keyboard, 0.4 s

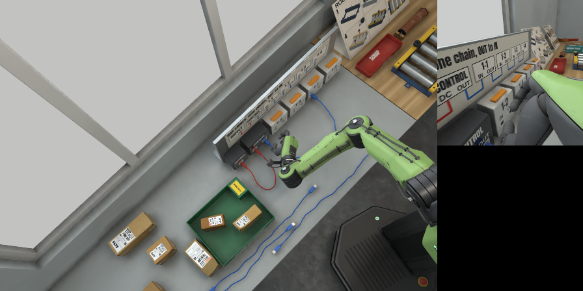R 15 1471 534, -46 76 47, 56 -17 81, 9, tips 17 30 107, 18 64 108, 7 44 74, -10 40 66. Base. Camera 1621, -14 93 33, 99 15 0

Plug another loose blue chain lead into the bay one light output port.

> d1 s1 z35 thumb 1 -26 17 index -3 31 17
